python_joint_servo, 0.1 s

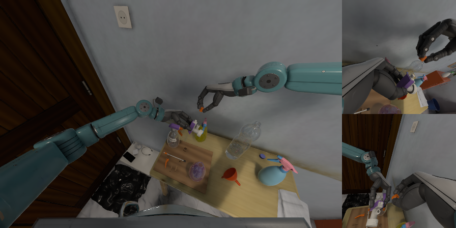R joints 119 54 -123 114 104 -28 27, 446 -133 425, -14 37 -92, 85 52 7, 6, tips 16 37 124, 24 60 125, 6 58 125. L joints 56 22 -69 81 110 -44 37, 422 -89 336, -61 -75 -26, -78 51 35, 17, tips 14 -28 125, 22 -60 125, 4 -60 126. Torso joints 485. Base. Head 0 46. Camera 104 -1 744, 70 0 -72, 0 -100 0
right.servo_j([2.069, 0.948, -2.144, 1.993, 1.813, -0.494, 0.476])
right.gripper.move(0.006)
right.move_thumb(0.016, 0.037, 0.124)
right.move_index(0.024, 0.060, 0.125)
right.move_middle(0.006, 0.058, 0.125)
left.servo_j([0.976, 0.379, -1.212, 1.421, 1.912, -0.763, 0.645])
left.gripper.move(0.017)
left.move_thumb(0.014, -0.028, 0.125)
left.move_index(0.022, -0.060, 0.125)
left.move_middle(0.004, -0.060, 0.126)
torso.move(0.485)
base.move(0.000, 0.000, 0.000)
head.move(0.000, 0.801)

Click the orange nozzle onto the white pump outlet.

right.servo_j([2.025, 0.898, -2.120, 1.968, 1.882, -0.549, 0.411])
right.gripper.move(0.000)
right.move_thumb(0.016, 0.050, 0.119)
right.move_index(0.023, 0.053, 0.122)
right.move_middle(0.006, 0.052, 0.122)
left.servo_j([0.978, 0.379, -1.213, 1.423, 1.910, -0.762, 0.648])
left.gripper.move(0.002)
left.move_thumb(0.015, -0.049, 0.118)
left.move_index(0.020, -0.048, 0.121)
left.move_middle(0.005, -0.051, 0.122)
